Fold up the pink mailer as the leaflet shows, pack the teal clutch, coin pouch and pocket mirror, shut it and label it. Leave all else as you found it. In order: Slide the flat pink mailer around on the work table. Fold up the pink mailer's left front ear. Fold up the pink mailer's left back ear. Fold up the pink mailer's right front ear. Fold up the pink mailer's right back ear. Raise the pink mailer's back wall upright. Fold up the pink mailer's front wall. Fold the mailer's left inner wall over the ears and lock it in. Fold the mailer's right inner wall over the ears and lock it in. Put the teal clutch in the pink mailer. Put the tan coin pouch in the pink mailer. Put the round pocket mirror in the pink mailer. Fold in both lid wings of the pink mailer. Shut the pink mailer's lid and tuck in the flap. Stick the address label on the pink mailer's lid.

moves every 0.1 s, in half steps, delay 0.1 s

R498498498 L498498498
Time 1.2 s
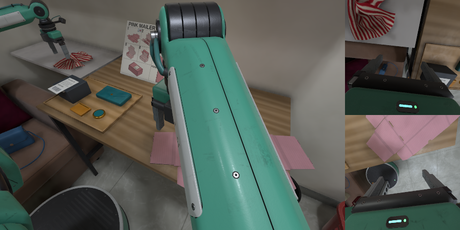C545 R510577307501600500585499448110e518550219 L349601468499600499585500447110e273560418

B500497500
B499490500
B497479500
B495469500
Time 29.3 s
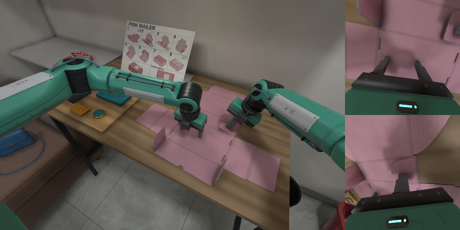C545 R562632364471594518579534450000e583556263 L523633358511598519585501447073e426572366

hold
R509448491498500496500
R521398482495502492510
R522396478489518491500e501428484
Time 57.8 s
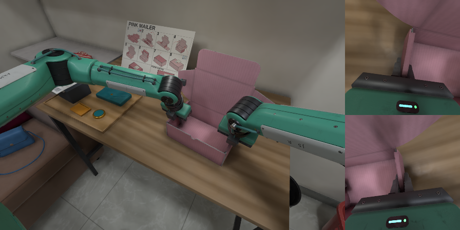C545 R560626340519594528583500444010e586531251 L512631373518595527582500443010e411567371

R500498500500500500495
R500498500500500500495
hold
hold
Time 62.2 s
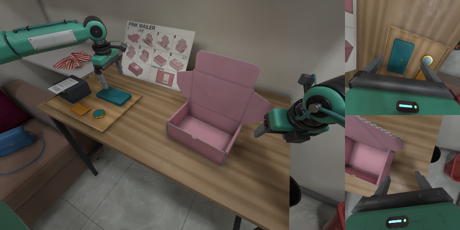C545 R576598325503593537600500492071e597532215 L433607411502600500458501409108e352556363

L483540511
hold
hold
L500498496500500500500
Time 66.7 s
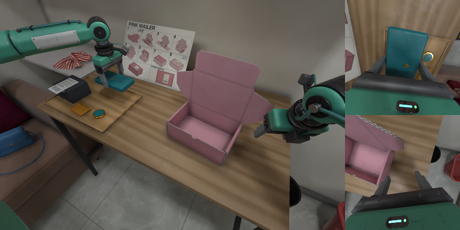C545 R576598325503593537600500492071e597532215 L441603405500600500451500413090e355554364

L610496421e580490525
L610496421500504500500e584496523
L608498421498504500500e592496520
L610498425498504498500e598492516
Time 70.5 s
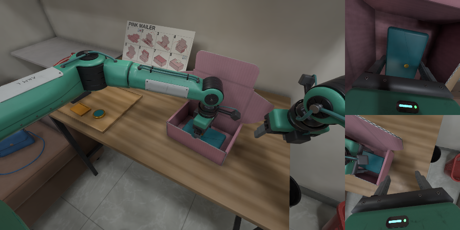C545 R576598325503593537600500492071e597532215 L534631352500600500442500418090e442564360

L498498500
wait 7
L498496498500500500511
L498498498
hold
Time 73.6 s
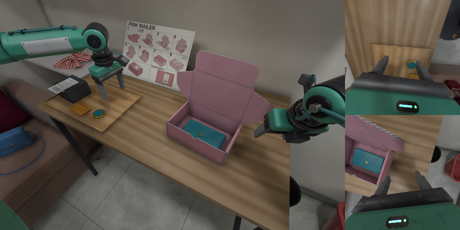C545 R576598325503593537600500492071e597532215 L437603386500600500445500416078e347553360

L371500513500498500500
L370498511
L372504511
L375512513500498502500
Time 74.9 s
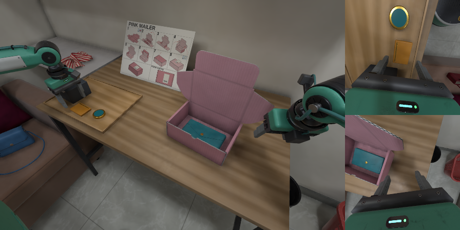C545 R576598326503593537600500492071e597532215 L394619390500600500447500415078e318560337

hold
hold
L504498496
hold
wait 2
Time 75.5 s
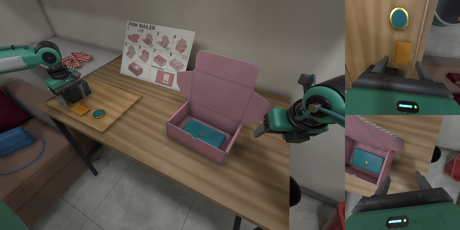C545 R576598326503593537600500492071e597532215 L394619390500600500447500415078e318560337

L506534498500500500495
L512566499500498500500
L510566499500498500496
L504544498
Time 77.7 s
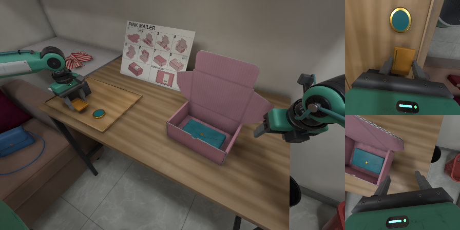C545 R576598326503593537600500492071e597532215 L397617390500600500448500415054e320559339

L577426489e553480552
L609462487500502500500
L625488485
L629496483500502500500
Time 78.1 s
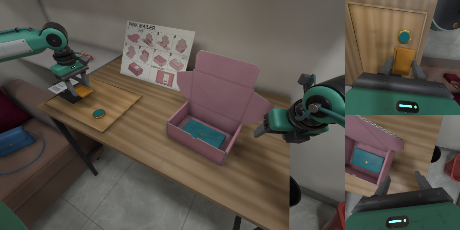C545 R576598326503593537600500492071e597532215 L415603388500600500447500415053e333555351

L627498483
L627498483e607488559
L627498485500502498500e609482551
L627498485
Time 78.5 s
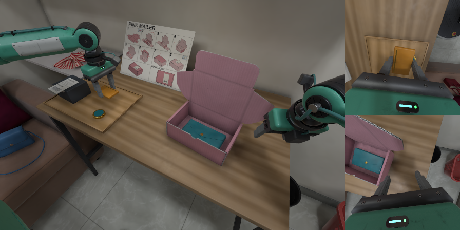C545 R576598326503593537600500492071e597532215 L439603386499600500446499416053e350553362

L625498483
L625498479502502498500
L624498471e622496522
L621498462500502500500e622494514
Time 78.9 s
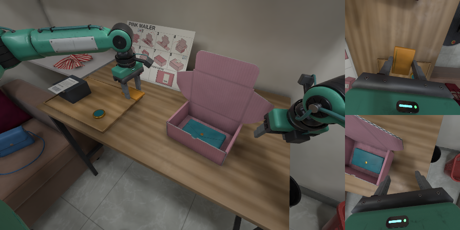C545 R576598325503593537600500492071e597532215 L470603382500600500445500417053e381551371

L616498450500502500500e619494506
L609498441e612498499
L607498433e606496491
L607498431500502498500e611498485
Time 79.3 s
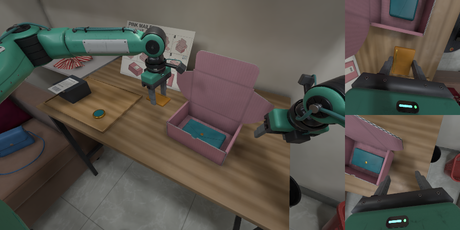C545 R576598325503593537600500492071e597532215 L496603371499600500444499417053e406549371

L607498431e613502478
L607498433500502498500e614498470
L605500433
L605502435
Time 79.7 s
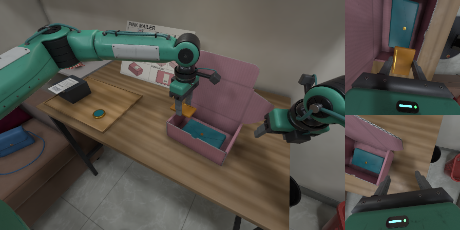C545 R577598325503593537600500492071e597532215 L520603357500600500443499418053e430549365

L605514439500502498500
L598526446e604514445
L559520467e565508462
Le523506486
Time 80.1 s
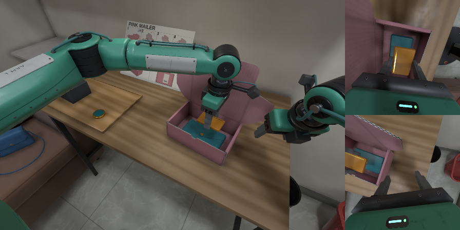C545 R577598325503593537600500492071e597532215 L542607344500600499442499418053e450551355

L494498502
hold
L498498500
hold
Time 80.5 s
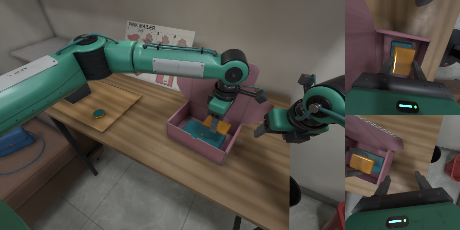C545 R576598325503593537600500492071e596532215 L542607344501600499442500418053e449551356

L498504498
L494530501
L494558502
L496570502
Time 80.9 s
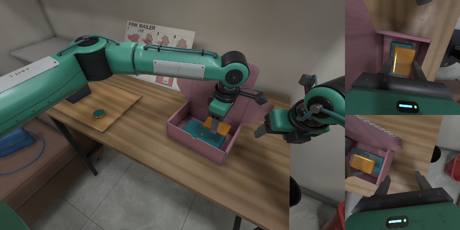C545 R577598325503593537600500492071e597532215 L542610344500600500442500418053e449553356

L496566500
L496552498502500500500
L496534498
L498516500
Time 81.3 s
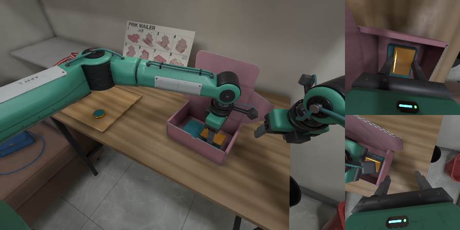C545 R577598325503593537600500492071e597532215 L542625345500600500442500418053e450562356

hold
hold
hold
L498500500
hold
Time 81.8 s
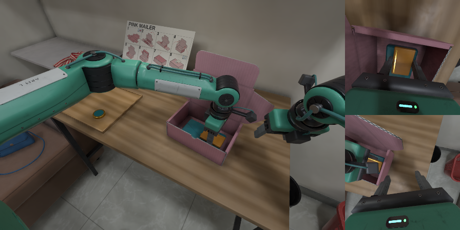C545 R577598325503593537600500492071e597532215 L542626345500600500442500418053e450562356

hold
hold
L498498500
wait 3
L496498498500500500511
hold
hold
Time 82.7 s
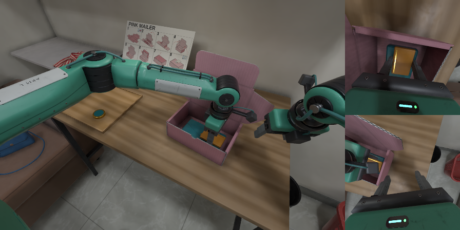C545 R577598325503593537600500492071e597532215 L542626345500600500442500418062e450562356

hold
L498486498
L494438497
L484394499
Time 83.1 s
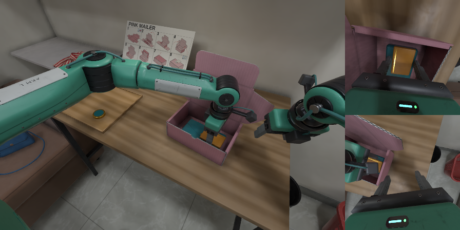C545 R577598325503593537600500492071e597532215 L542625345500600500442500418064e450562356

L453392518500498500503e462442521
L423418539500496500505
L399454559500494500500
L385482568498494500504
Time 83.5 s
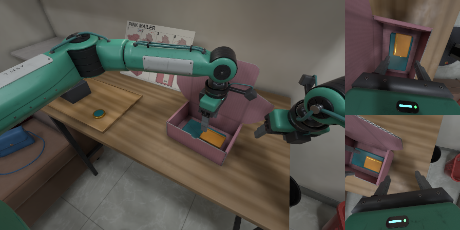C545 R577598325503593537600500492071e596532215 L530604350501600501444501417069e435550363

L382498572498492500500e385502542
L380500572500492502503e384502534
L382500572500494502500e384500524
L382500572500494500500
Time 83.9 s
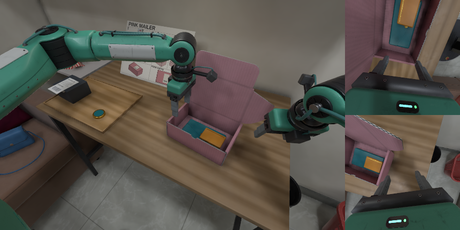C545 R576598325503593537600500492071e597531215 L508603363501600500448500415076e415550370

L379500570500494500500
L377496563500492502504
L371498547500492502500e387506495
L368498531500494500500e380502486
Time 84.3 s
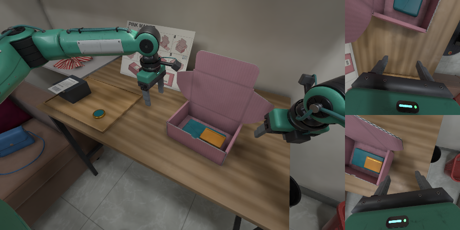C545 R576598325503593537600500492071e597532215 L479603379500600500453500412080e383552371

L365500515500494500500e376504476
L362500504500492502500e379510468
L363496499500492502500e378506458
L363500499500494500500
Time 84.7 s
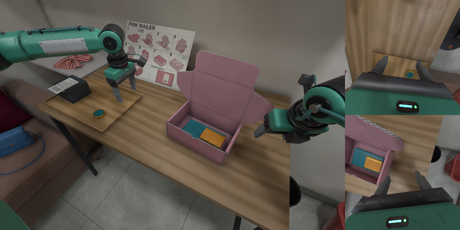C545 R576598325503593537600500492071e597532215 L450603382500600500458500409080e355553364

L365506499500494500500
L375524498498494502500
L414566499498496502500
L456594500
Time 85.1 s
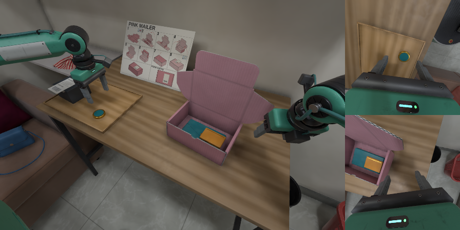C545 R576598325503593537600500492071e597532215 L425606382501600500461500408080e336556354

L484566499
hold
hold
hold
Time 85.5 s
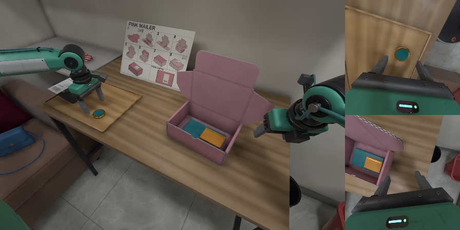C545 R576598326503593537600500492071e597532215 L419619382500600499462499408080e332560350

L500498498
hold
L502508498502500500496
L504538500e505502508
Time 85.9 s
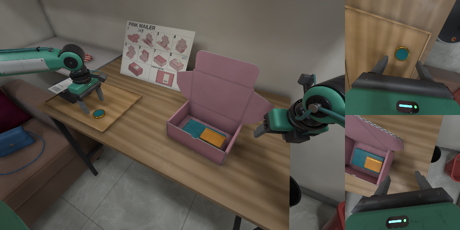C545 R576598326503593537600500492071e597532215 L419619382500600500462500408076e332560350

L504564500
L502562500
L500544498
L500520498
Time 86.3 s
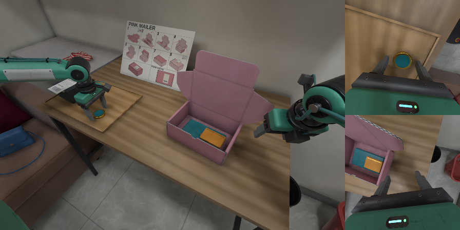C545 R576598326503593537600500492071e597532215 L420631382500600500462500408076e333562351

hold
hold
hold
L500500498
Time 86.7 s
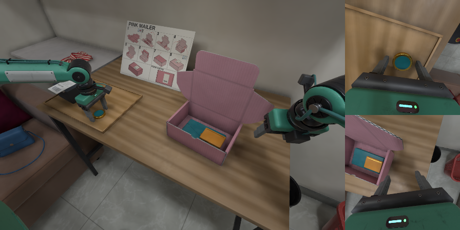C545 R576598325503593537600500492071e597532215 L420632382500600500462500408076e333562352

L500496498500498498495
hold
L500496498502500500495
hold
L500496498500500500495
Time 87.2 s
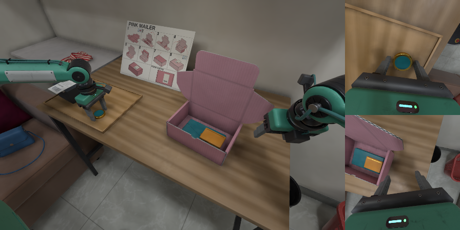C545 R576598326503593537600500492071e597532215 L420631382500600500462500407067e333562351

hold
L500498498500500500495
L500498498
L500498498500500500495
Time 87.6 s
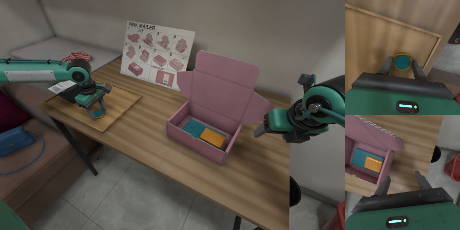C545 R576598325503593537600500492071e597532215 L420631382500600500462500407057e333562351

hold
L500488498
L500440498
L504390500502500500495
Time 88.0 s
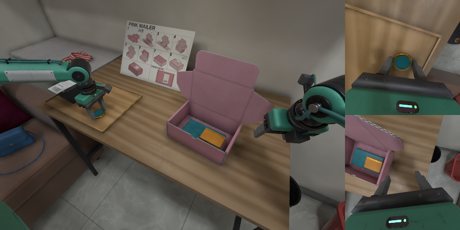C545 R576598326503593537600500492071e597532215 L420629382500600499462499407055e333561351

L524372498500502500500e517466513
L552386498500504500504e547462532
L592426498500506500500
L624468498500508500500
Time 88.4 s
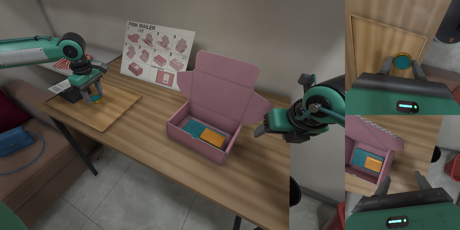C545 R576598325503593537600500492071e596532215 L428605382500600500460500408055e342554357

L636492499500508500500
L638498496500508500500
L636498495500510498500e634492543
L636498491502510498500e631488531
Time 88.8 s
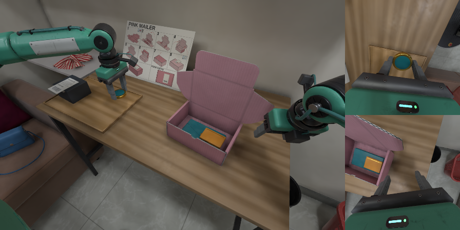C545 R576598326503593537600500492071e597532215 L457603382499600499455499411055e369552369

L635500479502508498500e630490521
L631500463502508498500
L626498447500508498500
L621500438500508500500
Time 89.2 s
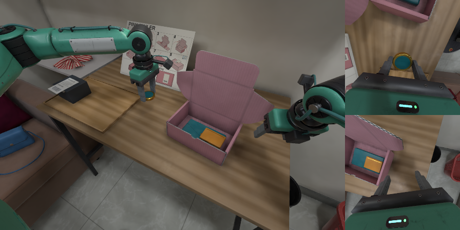C545 R576598325503593537600500492071e597532215 L486603377500600500449500414055e396551372

L619500432500510500500e625500487
L619502432502510498500e625494477
L617514436502506498500e620504470
L606526443500504498500e612516467
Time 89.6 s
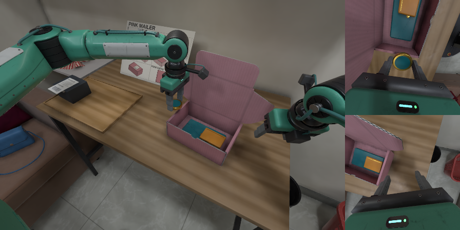C545 R576598325503593537600500492071e596533215 L513604363500600500443500418055e423551368

L565520466
L519508488
hold
hold
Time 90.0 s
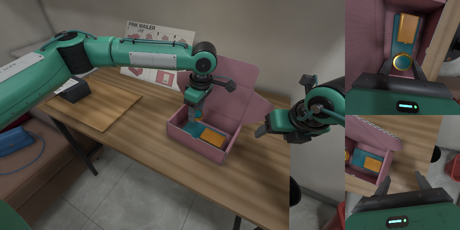C545 R577598325503593537600500492071e596532215 L525608357500600500442500418055e431552365

hold
hold
hold
hold
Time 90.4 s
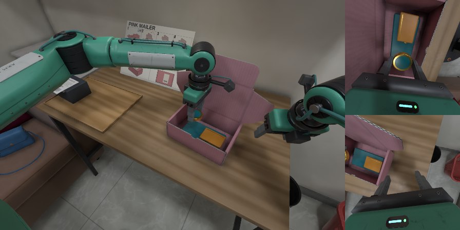C545 R577598325503593537600500492071e596532215 L524608357500600500442500418055e431552365

L494496502
L494498502
L494498501
hold
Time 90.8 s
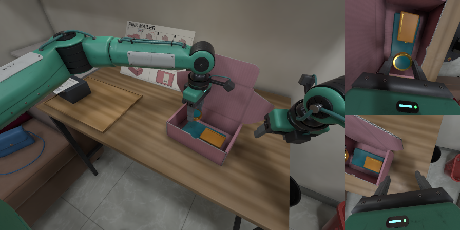C545 R577598325503593537600500492071e596532215 L524607357500600500442500418055e431552365

hold
L498528500500496500500
L498560502500494500500
L498574502
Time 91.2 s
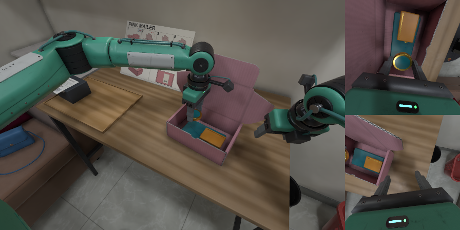C545 R577598325503593537600500492071e596532215 L524610357500600500443500418055e431553365

L498566500
L496550498
L498534498e506516498
L498516498
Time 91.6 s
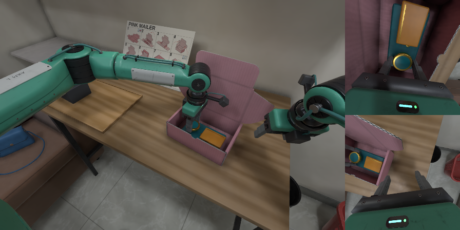C545 R577598325503593537600500492071e597532215 L524625358500600500444500417055e431562365

hold
hold
hold
L498498500
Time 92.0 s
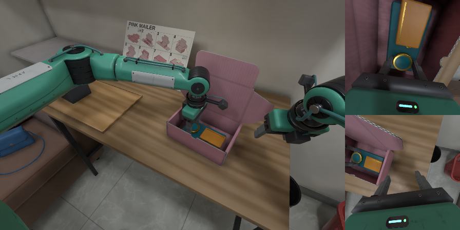C545 R577598325503593537600500492071e597531215 L524626358500600500444500417055e431562365

hold
hold
hold
L498498498500500500511
hold
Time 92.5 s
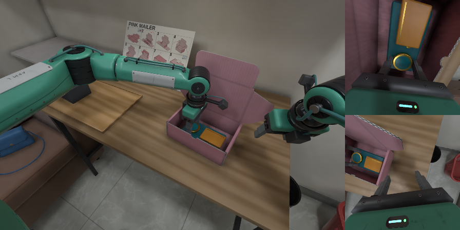C545 R577598325503593537600500492071e597531215 L524626358500600500444500417055e431562365

L498496498
L496458498
L494410497
L480386504499492492500e469448511
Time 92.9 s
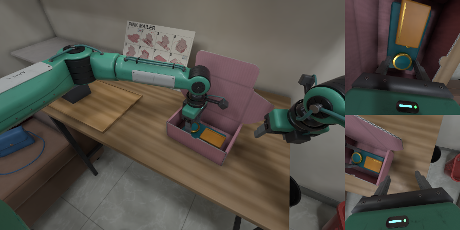C545 R577598325503593537600500492071e597531215 L524623358500600500444500417066e431561365

L463394515499482484495e441456519
L443424533496470476500e408474526
L428456546495462468497
L422470553495458464500
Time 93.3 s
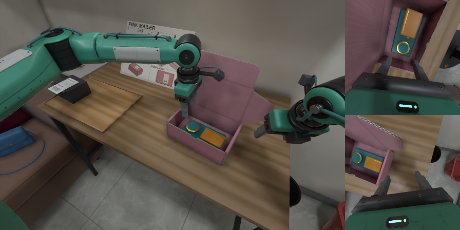C545 R576598325503593537600500492071e597532215 L517602361511599500456504410061e418551369

L420474555495456464500
L432478554495456464500
L446482553495456464500
R503498514 L468486555495456464500
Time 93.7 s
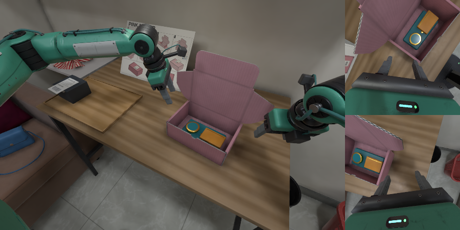C545 R576598325503593537600500492071e597532215 L500596374539592506493509401058e383557372

R507498534500498500500 L489492555495456464497e439522493
R508500546e499498530 L503496556495456462500e459522493
R508500546500498500500e494500547 L511498553497458464500
R503498530e493496537 L507498536498472476500
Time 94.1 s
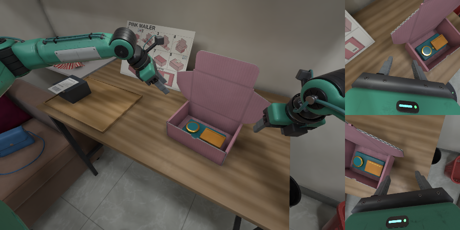C545 R578598333502593537600500494071e596531223 L498595386559579519528503404055e373561370

Re497498516
R500498498 L500496500500498498500
hold
L500500498
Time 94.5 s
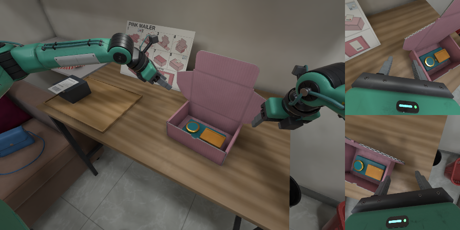C545 R578598335502593537600500494071e595531224 L499595389563574524536500407055e372562370

L498500498
hold
hold
hold
R498496498 L500498498
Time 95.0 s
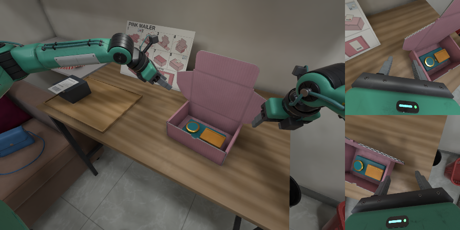C545 R578598336502593537600500494071e595531224 L499595389562574524536500407055e372562370

hold
L500498498
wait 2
R499502514502502498500 L519502506502502500500
R499506532502504498494 L537506515504502498494
